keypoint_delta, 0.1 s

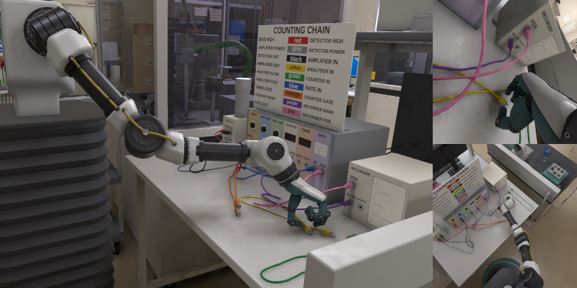R 248 452 839, 2 97 -26, 100 1 10, 16, tips 17 25 106, 17 68 108, 7 43 74, -10 40 66, -21 39 59. Base. Camera 1266, 1 27 96, 100 -3 0

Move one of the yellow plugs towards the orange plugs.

R499515500497501500506501501t500500500m500500500r500500500l500500499
